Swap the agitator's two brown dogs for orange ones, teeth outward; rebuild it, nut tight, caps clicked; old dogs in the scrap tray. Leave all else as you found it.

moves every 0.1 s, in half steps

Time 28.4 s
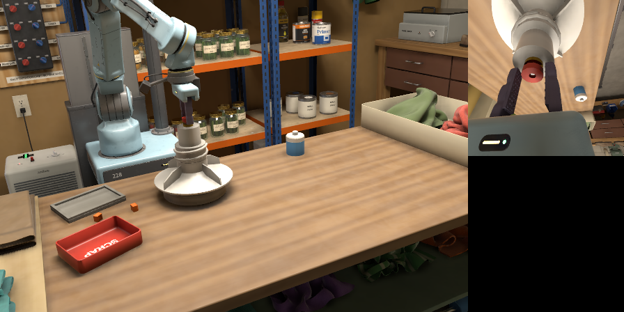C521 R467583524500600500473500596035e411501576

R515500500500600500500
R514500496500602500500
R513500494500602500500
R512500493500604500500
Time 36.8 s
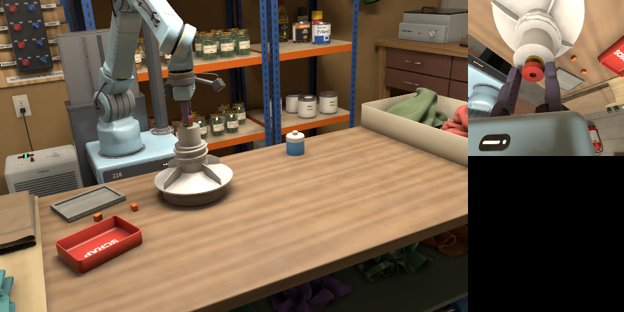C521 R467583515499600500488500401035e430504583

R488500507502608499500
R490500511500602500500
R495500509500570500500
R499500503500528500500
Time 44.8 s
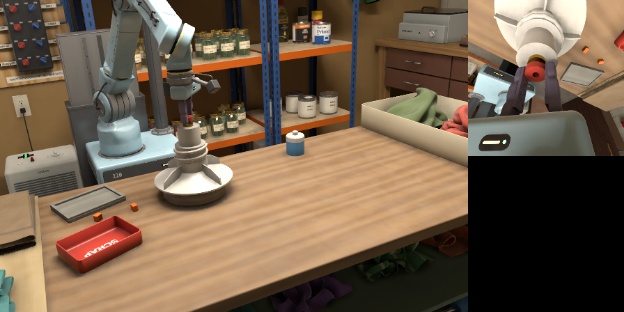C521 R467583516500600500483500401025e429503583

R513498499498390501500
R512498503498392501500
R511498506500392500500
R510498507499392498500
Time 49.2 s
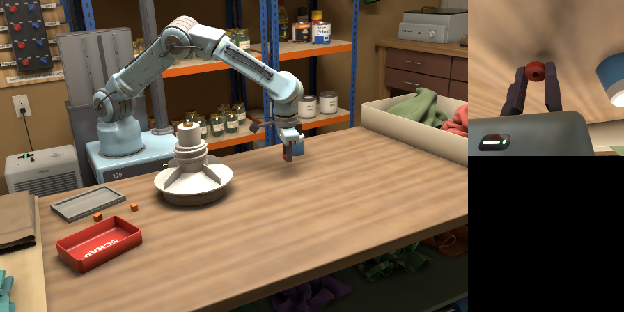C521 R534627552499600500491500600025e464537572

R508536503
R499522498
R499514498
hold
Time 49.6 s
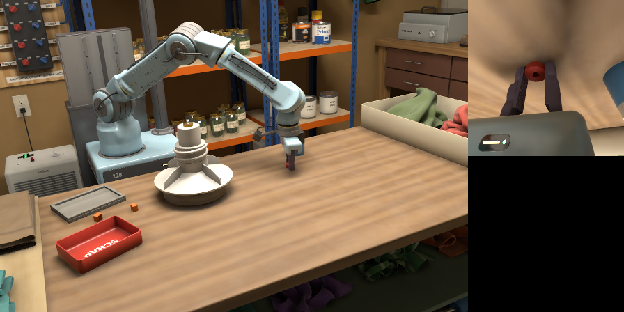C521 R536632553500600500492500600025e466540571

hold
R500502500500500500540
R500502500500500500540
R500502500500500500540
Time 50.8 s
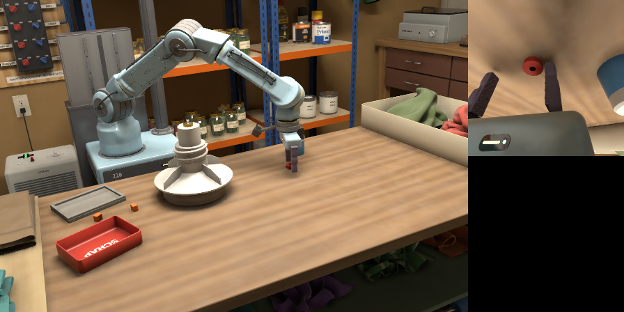C521 R535627554500600500492500600072e465537573

R472414486500522500500
R452404475500538500500
R435404467502548499500
R427410464503552501500
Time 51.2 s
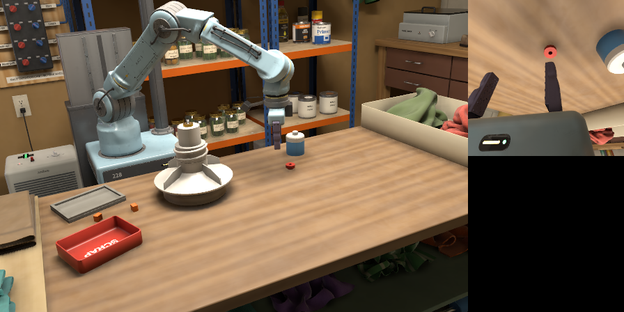C521 R526607549501600500518500598072e454523575

R421416460501554502500
R419420459500554500500
R415424456500554500500
R409426452501554502500
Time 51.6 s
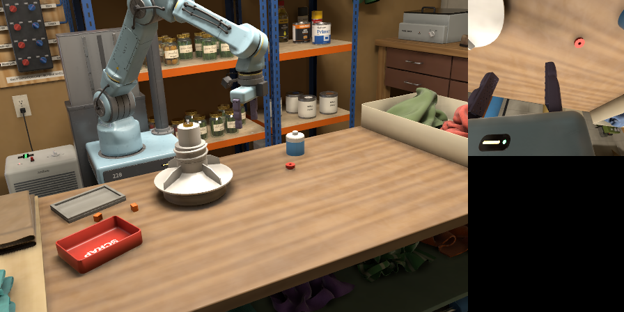C521 R508589540501600499557500582072e440511579

R410432454501552502500
R407436453500552500500
R408448455500548500500
R415462454501542502500
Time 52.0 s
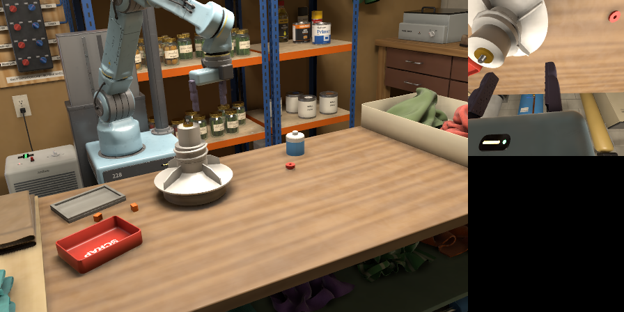C521 R488575529501600499584500555072e428503583

R429486461501530502500
R449510474500514500500
R474524485
R491526495
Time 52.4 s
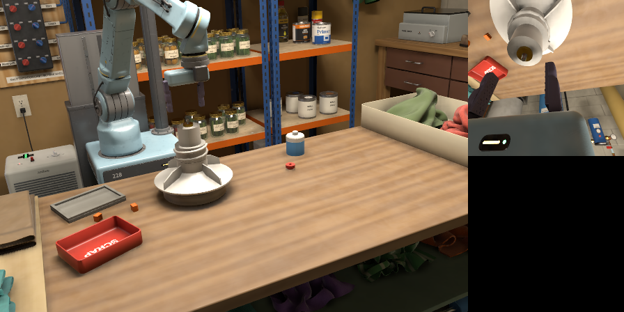C521 R476575523500600500591500542072e423502583

R502518499500500500500
hold
hold
hold
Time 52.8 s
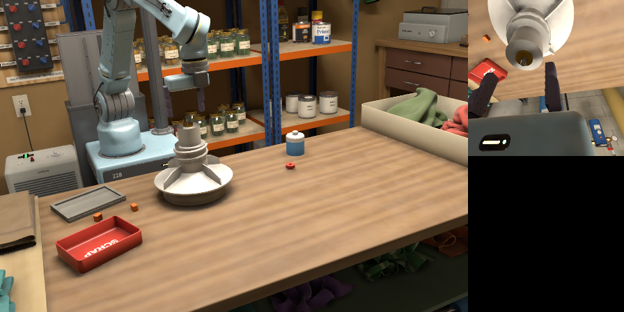C521 R476578523500600500591500542072e423502582

R500512500
R502526499
R502544499
R501554497
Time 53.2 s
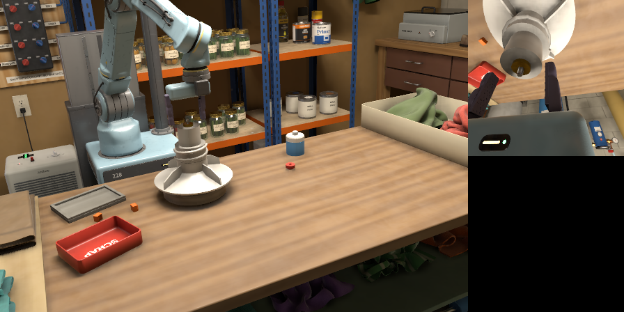C521 R476585523500600500591500542072e424503581

R497550497
R495536498e500506485
R493520499
R494512496
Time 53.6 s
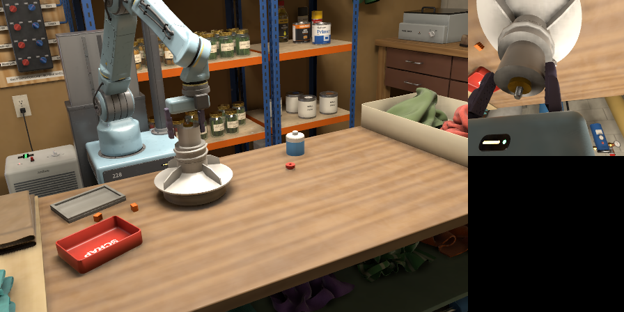C521 R475592522500600500591500542072e425504578

R497506499
hold
hold
R500500500500500500474
hold
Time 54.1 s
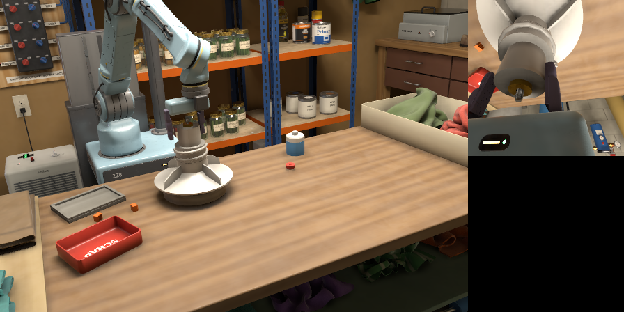C521 R475592522500600500591500542072e425505577

hold
hold
hold
hold
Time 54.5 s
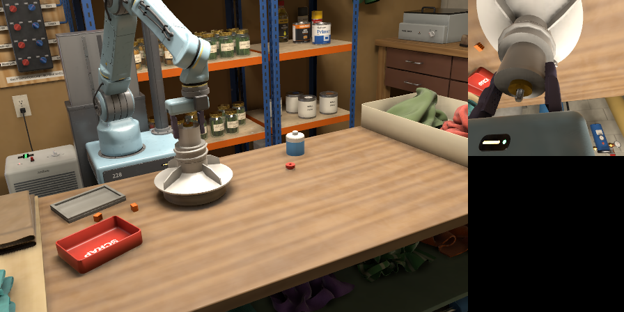C521 R475592522500600500591500542057e425505577

hold
R500496500
R500490500
R500476500
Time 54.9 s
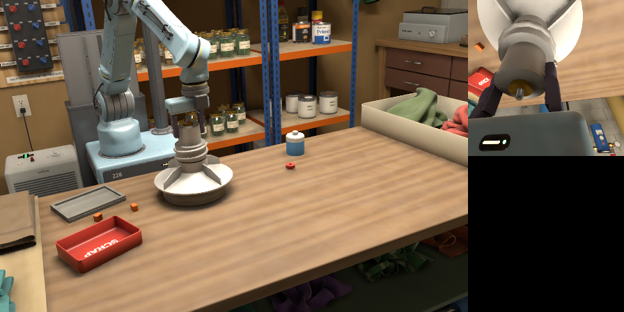C521 R475591522500600500591500542057e425504578

R500464500
R500450500
R500438500
R498432501
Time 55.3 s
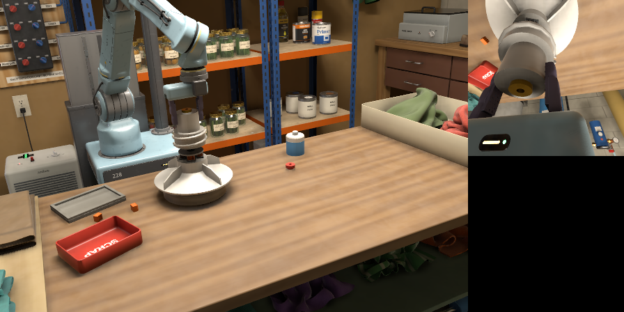C521 R475581522500600500591500542057e423502581

R500430500
R500434500
R501442502
R507452501
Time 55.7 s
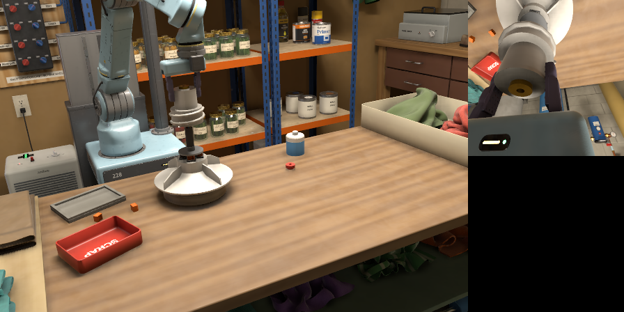C521 R475567522500600500591500542057e421501583

R518462501
R534476503
R550488504
R563504505
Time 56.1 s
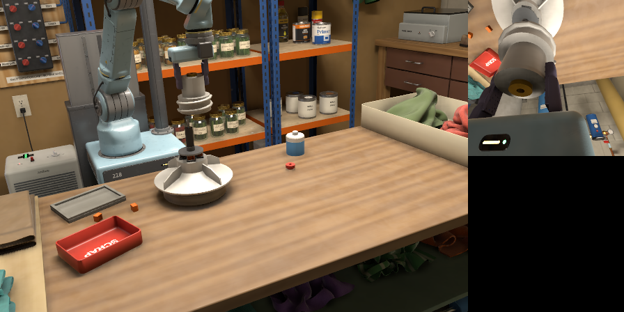C521 R482561523500600500591500542057e425502582

R570516506
R573528507
R572536505
R567544503
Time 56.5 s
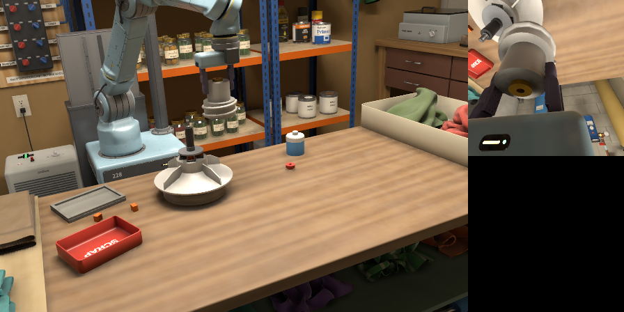C521 R497566524500600500591500542057e435509578

R563550505500500500500
R557554506
R552558504
R547564503
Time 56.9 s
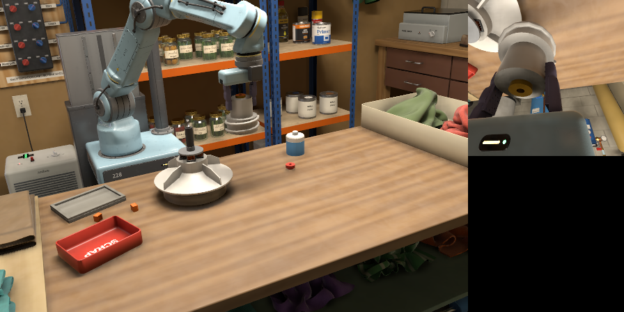C521 R511579525500600500591500542057e445517574

R541566504
R537570504
R529574502
R522574501
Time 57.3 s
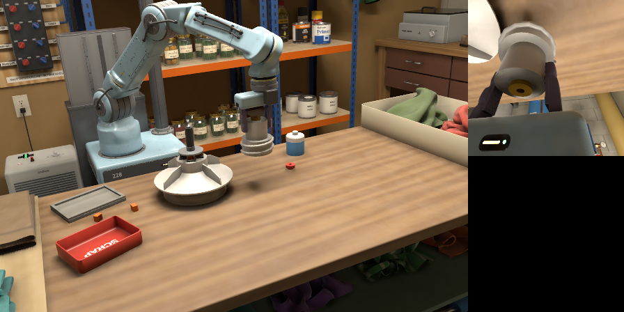C521 R519595526500600500591500542057e452524571

R516576502
R512574501
R506566499
R502552499
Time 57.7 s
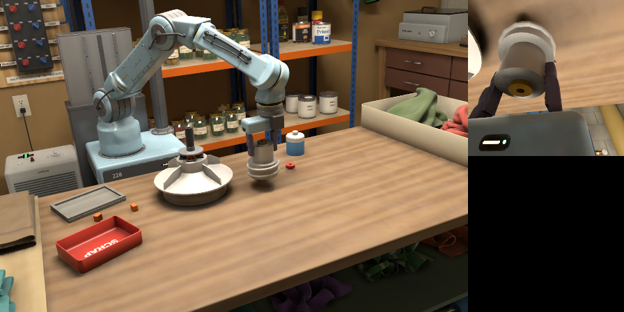C521 R521611526500600500591500542057e457530569

R500542500
R500526500
R498516501
R498508501
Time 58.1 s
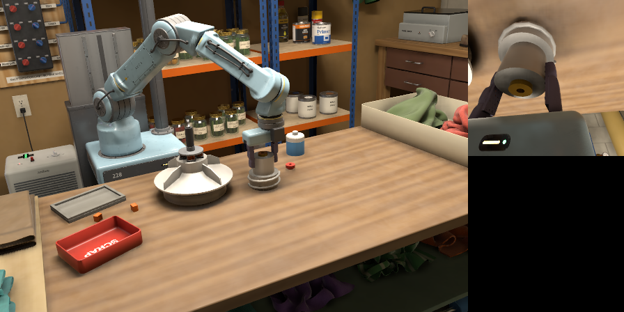C521 R521618526500600500591500542057e458533568

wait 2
R500502500
R500504500
R500508500
R500500500
hold
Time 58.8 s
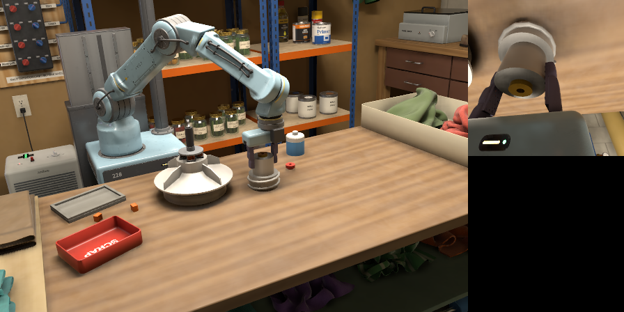C521 R521618526500600500591500542057e458533568

hold
hold
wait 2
R500500500500500500515
hold
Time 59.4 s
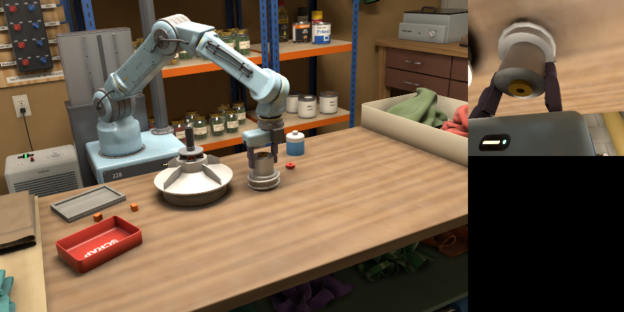C521 R521618526500600500591500542059e458533568

hold
hold
R503498501
R508490503
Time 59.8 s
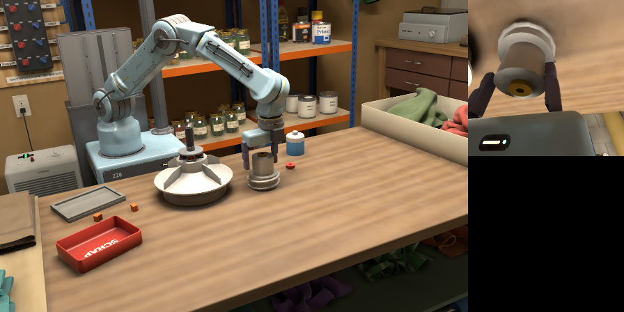C521 R521618526500600500591500542072e458533568

R509474505
R505446502
R494420501505500502500
R471402499516500506500
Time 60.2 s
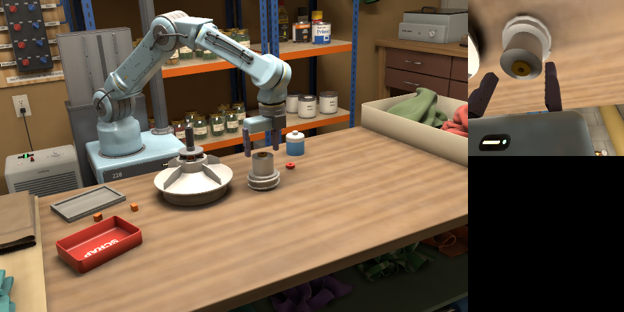C521 R522606527499600501591500542072e457530570

R446396497525500511500
R421402493532498514500
R403414492536498517500
R389426490538500518500
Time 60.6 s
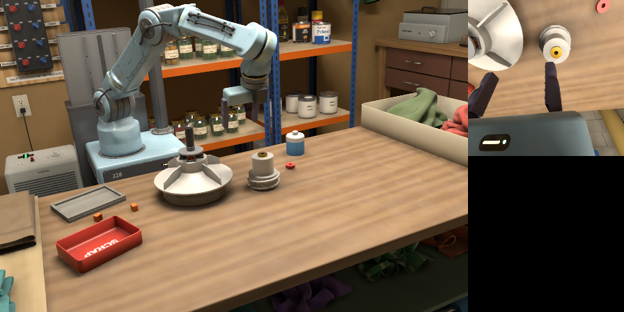C521 R506585526490597522591500542072e449525566

R380438491538500518500
R376452487538498516500
R386468489532498514500
R406490491523500512500
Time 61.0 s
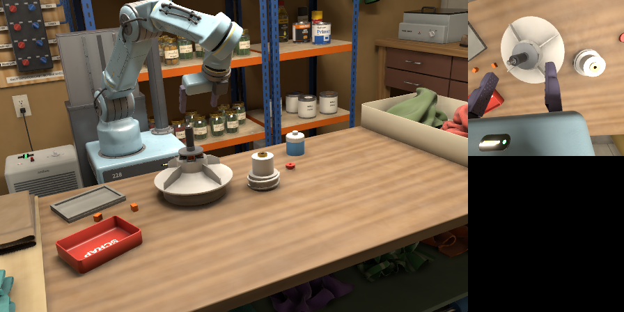C521 R481574523479586547591499542072e437522561

R433506492514500507500
R465520496
R488524499
R500516500
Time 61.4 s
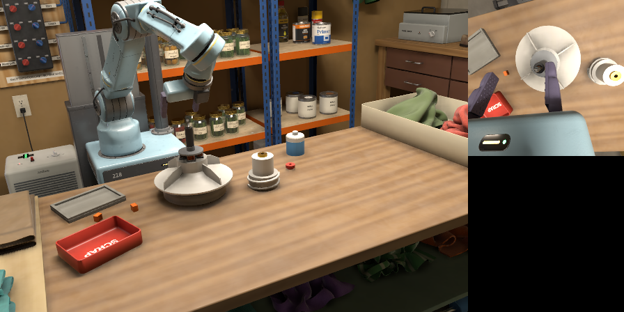C521 R472577522476582552591499542072e433520559

hold
R500500500
hold
R500504500500500500465
R500514500
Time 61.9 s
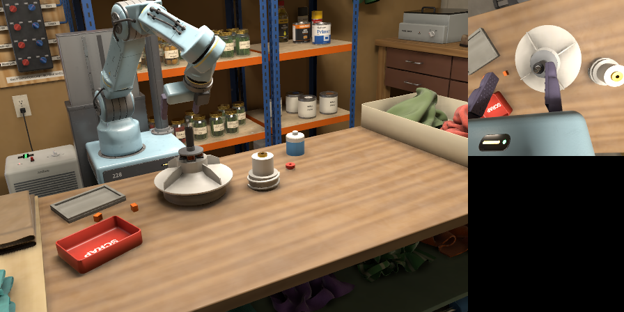C521 R472578522476582552591500542072e434521559

R498530501
R498552501
R500566500
R499572498
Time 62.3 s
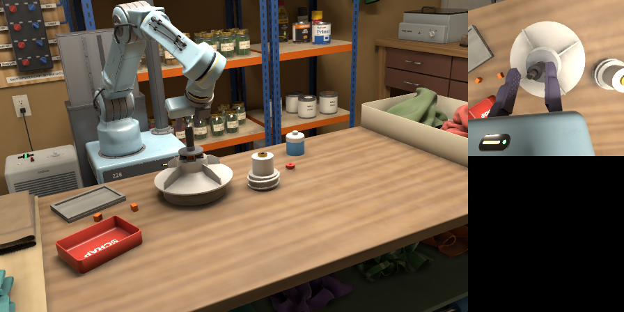C521 R471589522476582552591500542037e435523558

R499564498
R497548497
R494532496
R492518497
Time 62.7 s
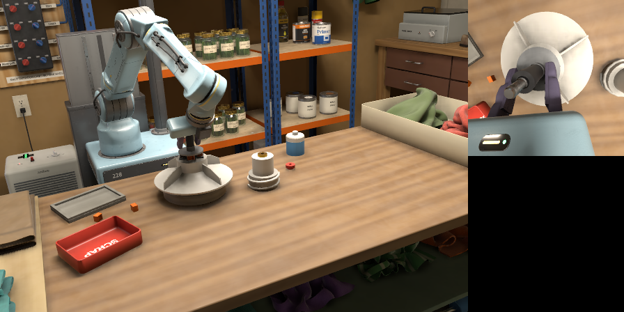C521 R471600522476582552591499542037e436526555

R495510498
hold
R499500498
hold
hold
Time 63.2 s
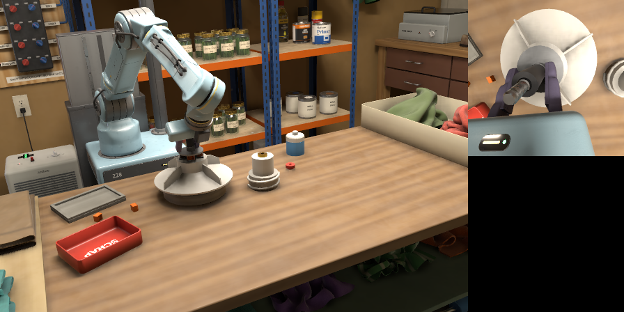C521 R470601522476582552591500542037e436526555

R500500500500500500473
hold
hold
hold
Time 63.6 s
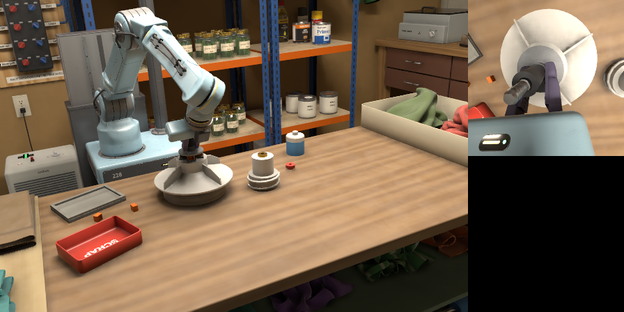C521 R470601521476582552591500542020e436526555

hold
hold
R500498500
R500492500
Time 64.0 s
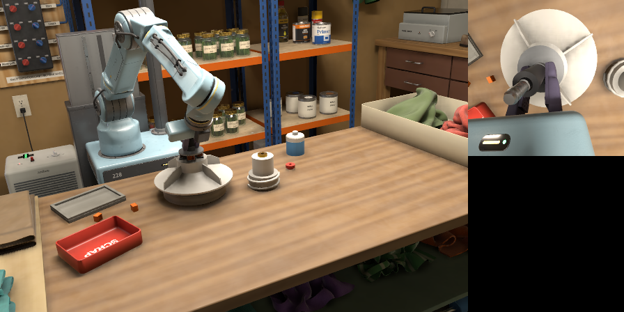C521 R470601522476582552591500542019e436526555

R500482500
R500468500
R498456501
R498444501
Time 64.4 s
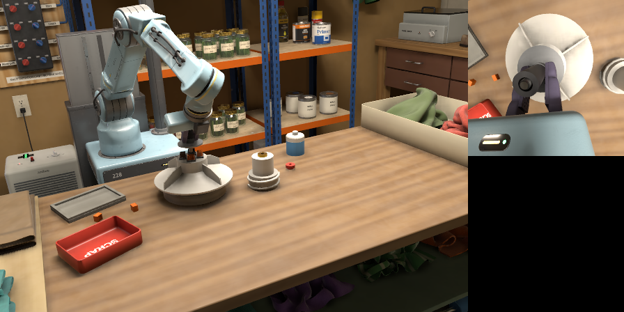C521 R470594521476582552591500542019e435524556

R501434502
R501430502
R500436500
R501440502
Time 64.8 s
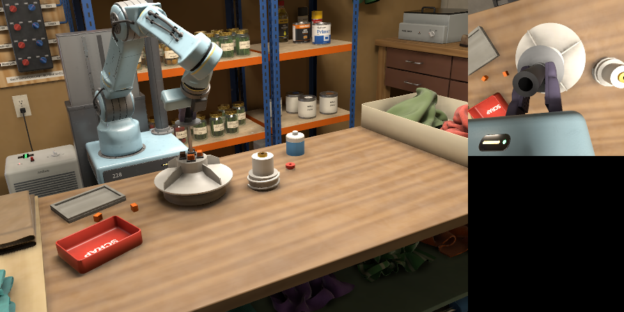C521 R470580521476582552591500542019e433520559

R502452505
R509468511501498502500
R517482519500496500500
R529496531500494500500
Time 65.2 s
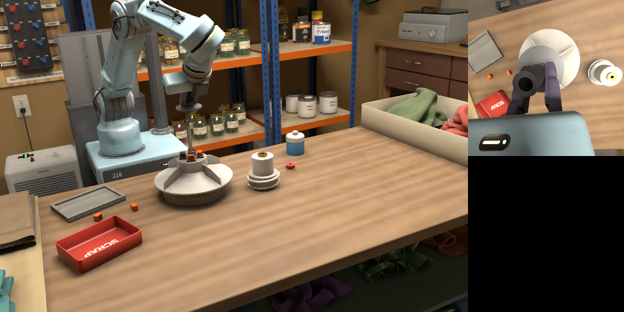C521 R472572524475582552590500543019e433519561

R536508541500490500500
R543524549500482500500
R545534552500478500500
R545538552500478500500
